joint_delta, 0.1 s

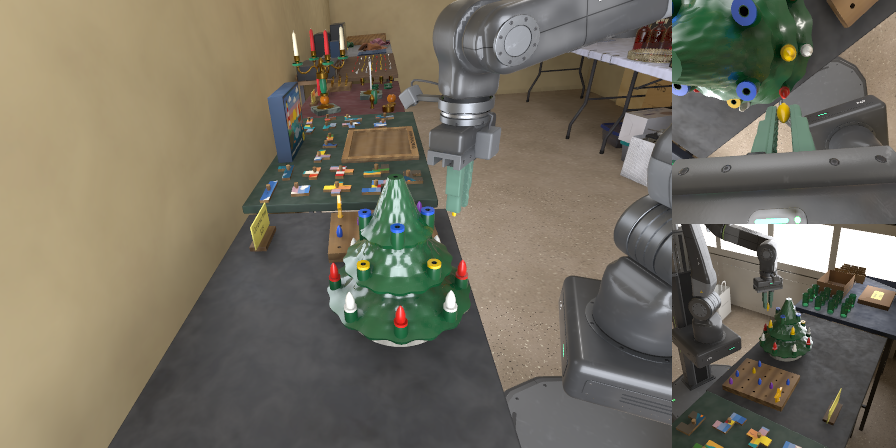R joints -33 4 97 0 78 49, 369 123 209, 1 -1 -100, -27 -96 0, 13. Torso joints 301. Base. Camera 300 649 478, 40 -77 -50, -90 -42 -9

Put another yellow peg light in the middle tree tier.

R438525471505503619487 B500500500
